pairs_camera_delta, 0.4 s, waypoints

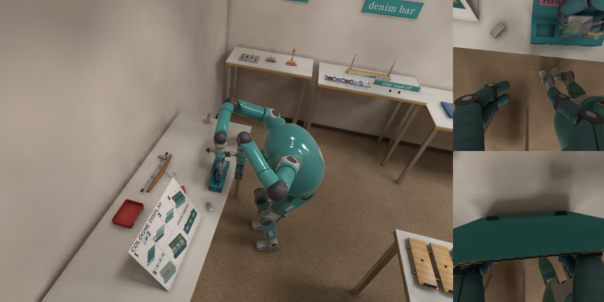R -42 93 1694, -4 71 71, 23 -68 69, 61, tips 0 -40 145, 12 38 147, -12 38 147. L 74 114 1517, -5 75 67, 22 -64 73, 61, tips 0 40 146, 12 -38 147, -12 -38 147. Base. Camera 1307, 6 -74 -67

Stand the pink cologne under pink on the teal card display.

R: position x=+3 y=-63 z=-44 rotation rx=-1.5 ry=+2.1 rz=+2.0 grip=+29 thumb thumb_x=+0 thumb_y=-14 thumb_z=+0 index index_x=+0 index_y=+15 index_z=+0 middle middle_x=+0 middle_y=+14 middle_z=+0 | L: position x=+0 y=+0 z=+0 grip=+1 thumb thumb_x=+0 thumb_y=+0 thumb_z=+0 index index_x=+0 index_y=+0 index_z=+0 middle middle_x=+0 middle_y=+0 middle_z=+0 | base forward=+0 left=+0 turn_left=+0.0
